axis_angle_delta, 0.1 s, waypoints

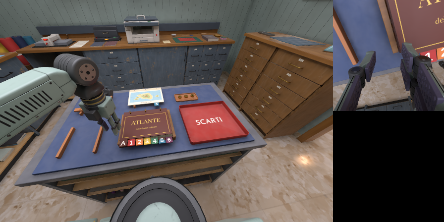R 542 167 979, 1 1 -100, -29 -96 -1, 37. Base. Camera 236 -13 1350, 70 -11 -71, -16 -99 0

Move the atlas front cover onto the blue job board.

position: -4.4 -3.2 -1.2; rotation: -0.04 0.03 1.00 13.6
base: 0.1 0.0 0.0
